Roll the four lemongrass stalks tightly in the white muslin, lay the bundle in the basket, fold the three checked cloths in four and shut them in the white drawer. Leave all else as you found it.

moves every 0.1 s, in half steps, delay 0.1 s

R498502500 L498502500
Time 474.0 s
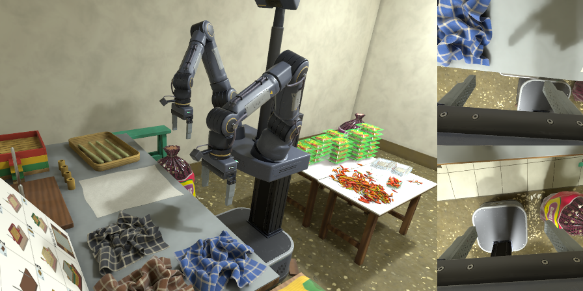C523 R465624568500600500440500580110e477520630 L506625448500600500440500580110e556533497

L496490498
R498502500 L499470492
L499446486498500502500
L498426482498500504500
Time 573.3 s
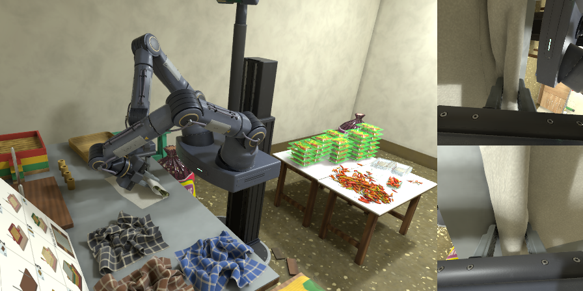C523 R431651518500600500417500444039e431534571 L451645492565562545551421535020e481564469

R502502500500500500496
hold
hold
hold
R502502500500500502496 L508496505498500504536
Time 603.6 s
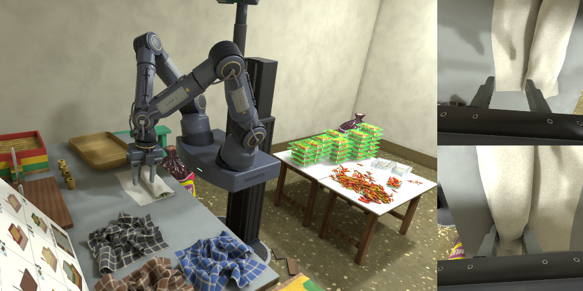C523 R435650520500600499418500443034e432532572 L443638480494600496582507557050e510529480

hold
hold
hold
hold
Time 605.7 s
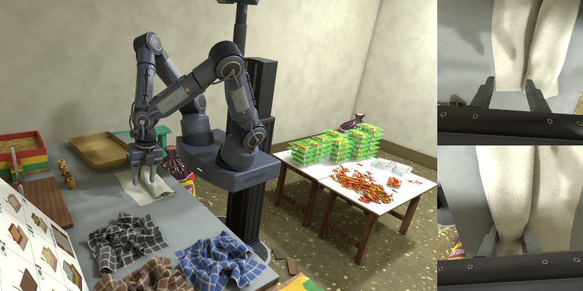C523 R435650520500600499418500443035e432532572 L443638480494600496582507557050e510529480

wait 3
L497504494
L487506487
L478508480500500502500
L472510477
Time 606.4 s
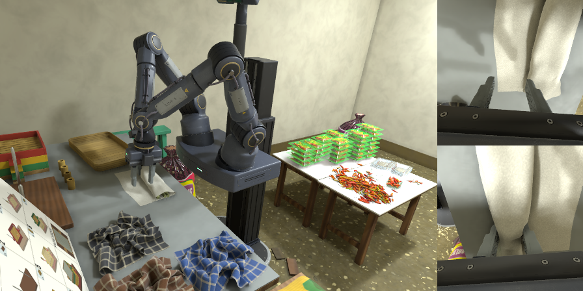C523 R435650520500600499418500443035e432532572 L442638479494600496582507557050e509530479

L472514477498500502500
L476520480498500502500
L485528487
L495536491
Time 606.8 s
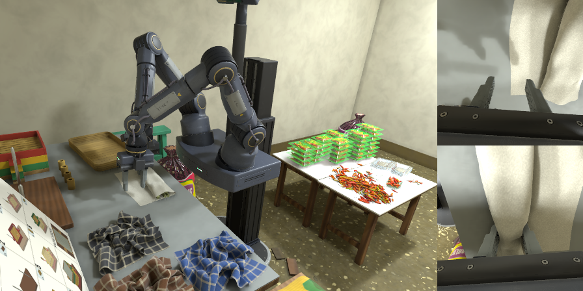C523 R435650520500600499418500443034e432532572 L436641474493600495582508556050e504534477

L498536498
L502536500
L502530500
L504522500
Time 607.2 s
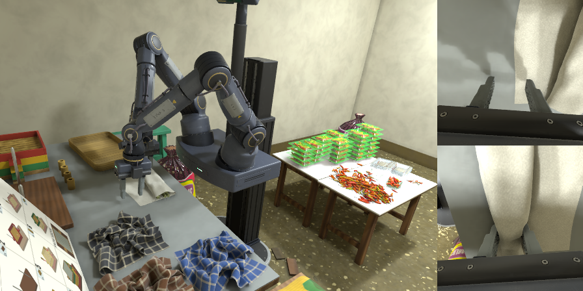C523 R435650520500600499418500443034e432532572 L434648473493600495582509556050e500537476

hold
L504504500
hold
hold
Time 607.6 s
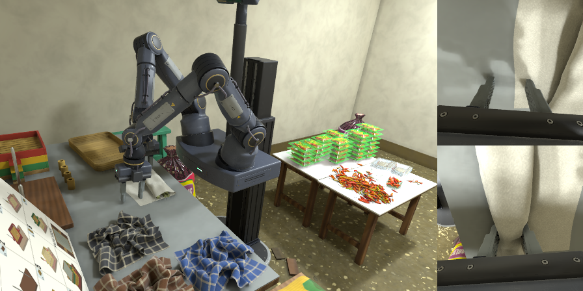C523 R435650520500600499418500443034e432532572 L435651473493600495582509556050e499538476

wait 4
L500504498
L496504496
L491504491
L487504489
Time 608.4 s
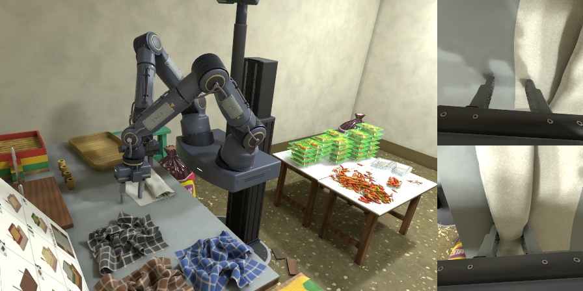C523 R435650520500600499418500443034e432532572 L434651473493600495582508556050e498539475

L487504489
L487504489
L487504489
L485504489
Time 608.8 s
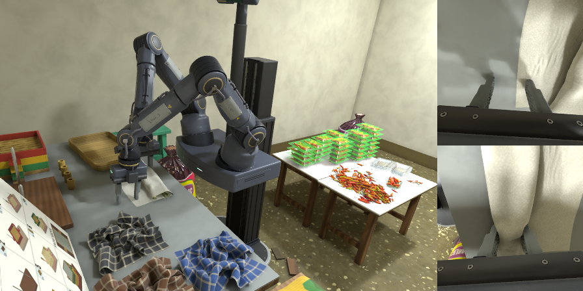C523 R435650520500600499418500443034e432532572 L431651471493600495582508556050e497540474

L487504489
L487504487
L487504487
L487504489
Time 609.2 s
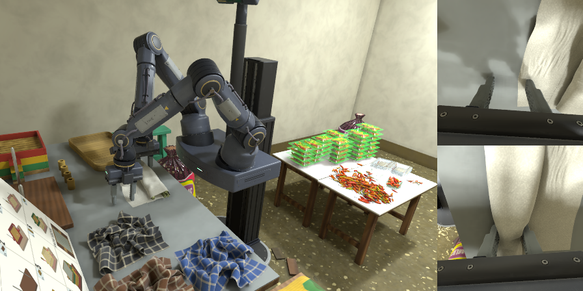C523 R435650520500600499417500444034e432532572 L428651469493600495582508556050e495542474

L491504491
L495504493
hold
hold
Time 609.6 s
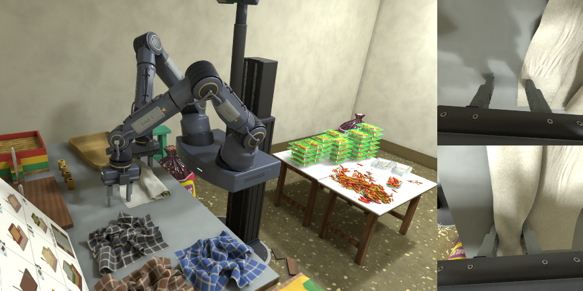C523 R435650520500600499418500443034e432532572 L426651467494600495582508556050e494544473

hold
hold
L502490498500500502528
L502472498
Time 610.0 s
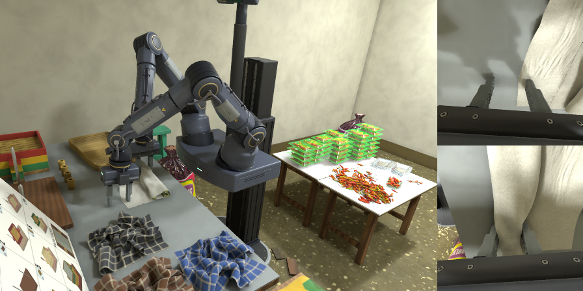C523 R435650520500600499418500443034e432532572 L425651467493600495582508556050e494544473

L504452500
L506446505
L517452514
L528470523500500498500
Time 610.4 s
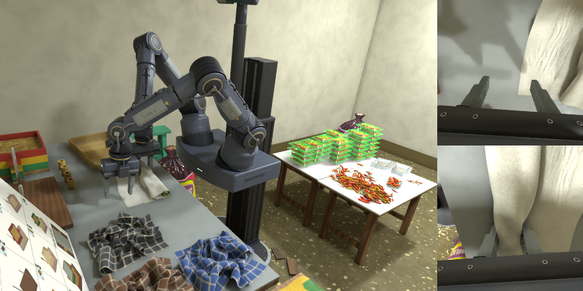C523 R435650520500600499418500443034e432532572 L426642467493600495582509556074e498540475

L539484536502500496500
L546496544502500496500
L550500549502500496500
L552502549502500496500
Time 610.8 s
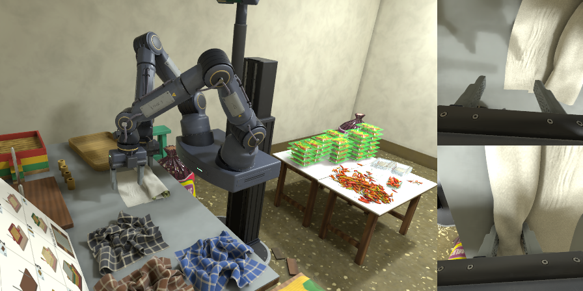C523 R435650520500600499418500443034e432532572 L432638474494600496582507556078e503534477

L552502549504500496500
L552502547504500496500
L552502547503500494500
L548506547502502496500
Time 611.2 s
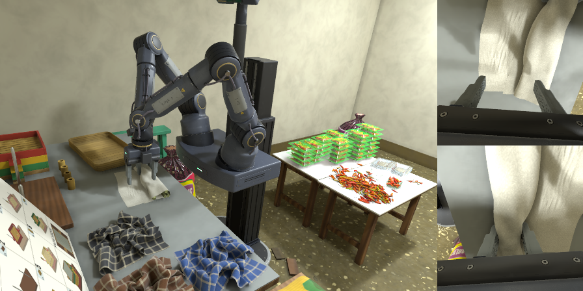C523 R435650520500600499418500443034e432532572 L442638484497600498582503557078e508530481

L537518538502500496500
L528534525502500498500
L515548513
L510554505
